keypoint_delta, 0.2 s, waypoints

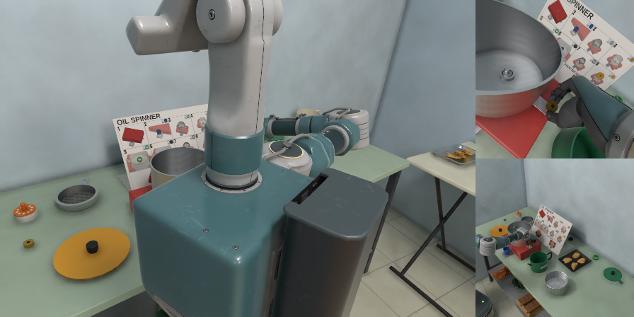R -40 582 1000, -11 99 -13, -75 1 66, 20, tips 15 27 124, 23 62 126, 7 63 125, -10 43 56, -22 42 51. Base. Camera 1488, 3 46 89, 100 -6 0

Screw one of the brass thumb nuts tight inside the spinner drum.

R500507500488500510511499490t502515496i498490497m500495497r500500500l500500500 B500500500
